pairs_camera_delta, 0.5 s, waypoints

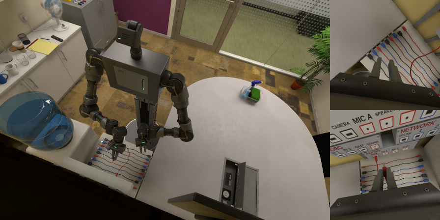R -350 330 1076, -28 89 36, -94 -33 9, 11. L -171 319 1216, -6 87 50, -94 12 -32, 21. Base. Camera 2128, 11 -52 -85

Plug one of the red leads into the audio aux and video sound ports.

R: position x=+1 y=+66 z=-15 rotation rx=-0.5 ry=-0.3 rz=+0.2 grip=-10 | L: position x=+13 y=+9 z=+11 rotation rx=+1.2 ry=-1.0 rz=-2.2 | base forward=+0 left=+0 turn_left=+0.0
